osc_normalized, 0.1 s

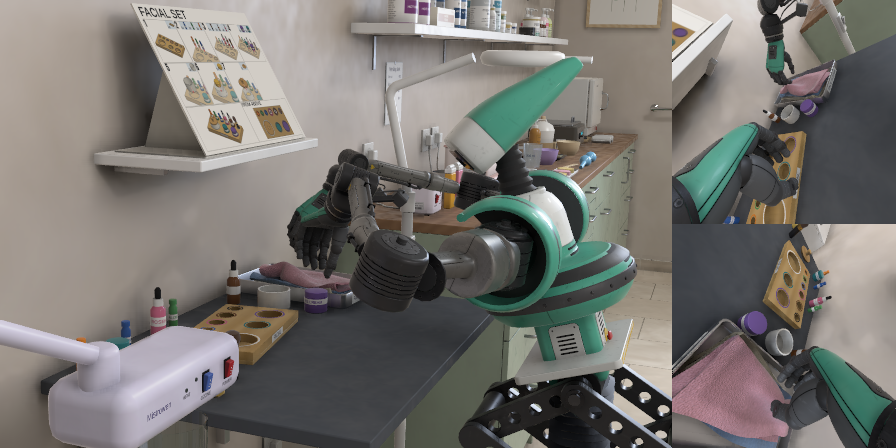R 612 -189 891, 33 -28 -90, 27 94 -19, 26, tips 15 26 124, 21 68 125, 4 67 125, -13 67 122, -27 70 109. L 452 129 934, 18 0 -98, -67 73 -12, 30, tips 15 -24 125, 21 -70 126, 4 -69 126, -13 -70 122, -28 -72 109. Base. Camera -199 1744 1343, 36 -92 -18, -93 -37 2

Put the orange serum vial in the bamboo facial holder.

[0.001, -0.033, 0.001, 0.000, 0.000, 0.000, 0.46, 0.000, 0.000, 0.000, 0.000, 0.000, 0.000, 0.000, 0.000, 0.000, 0.000, 0.000, 0.000, 0.000, 0.000, 0.000, 0.000, 0.000, 0.000, 0.000, 0.000, 0.000, 0.36, 0.000, 0.000, 0.000, 0.000, 0.000, 0.000, 0.000, 0.000, 0.000, 0.000, 0.000, 0.000, 0.000, 0.000, 0.000, 0.000, 0.036, -0.002]
